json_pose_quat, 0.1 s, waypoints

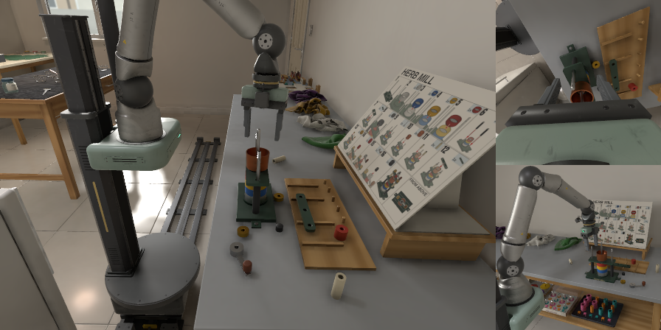R 448 -221 978, -2 -8 -100, 97 -26 0, 70. Base. Camera 398 -891 1240, 2 88 -47, 100 -1 3
{"arm": {"position": [0.448, -0.221, 0.978], "rotation": [0.024, 0.792, 0.609, -0.032], "gripper": 0.070}, "base": [0.000, 0.000, 0.000]}

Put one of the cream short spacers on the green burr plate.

{"arm": {"position": [0.456, -0.194, 0.971], "rotation": [0.042, 0.811, 0.581, -0.060]}}
